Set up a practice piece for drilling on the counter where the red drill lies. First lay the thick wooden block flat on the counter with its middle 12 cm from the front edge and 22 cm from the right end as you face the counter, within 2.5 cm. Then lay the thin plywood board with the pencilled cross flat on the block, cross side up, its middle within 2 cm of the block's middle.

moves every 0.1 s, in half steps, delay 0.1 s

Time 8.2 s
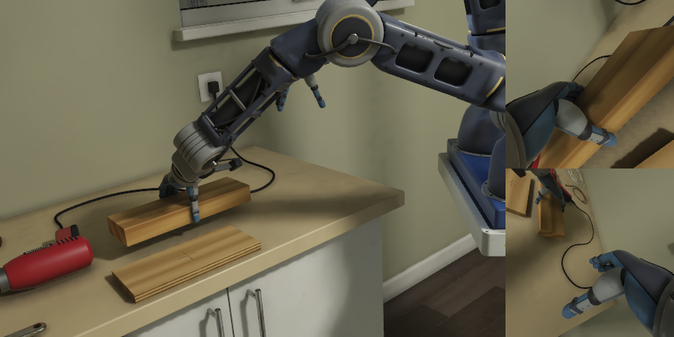C519 R524567543500600500402500518081t513490603i518589604m503590605r489590602e614471527 L456605495490598514556518419081t514507604i517407600m503410605r489408601e538519453

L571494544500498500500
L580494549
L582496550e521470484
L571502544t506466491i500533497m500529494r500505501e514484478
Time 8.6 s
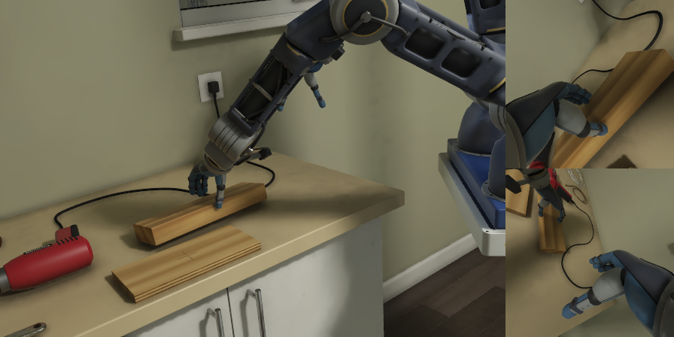C519 R524567543500600500402500518081t513490603i518589604m503590605r489590602e614471527 L471604504490598514557518420047t509484605i517423604m504427606r490415603e543510450

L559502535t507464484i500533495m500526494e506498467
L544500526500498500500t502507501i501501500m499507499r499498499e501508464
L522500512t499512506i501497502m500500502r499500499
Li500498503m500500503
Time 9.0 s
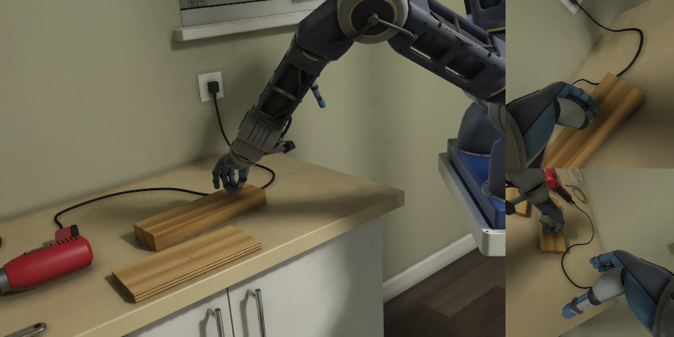C519 R524567543500600500402500518081t513490603i518589604m503590605r489590602e614471527 L482605511490598514558517420006t513464600i518443604m504447603r490417603e545509443

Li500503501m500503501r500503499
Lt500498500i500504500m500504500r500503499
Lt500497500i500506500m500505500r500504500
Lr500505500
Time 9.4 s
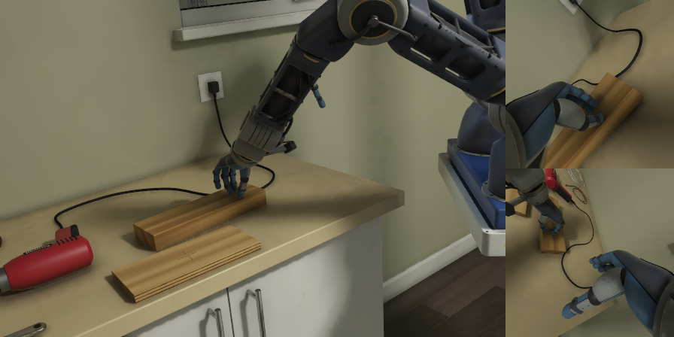C519 R524567543500600500402500518081t513490603i518589604m503590605r489590602e614471527 L482605511490598514558517420011t512471604i518445605m504449605r489420602e545509443

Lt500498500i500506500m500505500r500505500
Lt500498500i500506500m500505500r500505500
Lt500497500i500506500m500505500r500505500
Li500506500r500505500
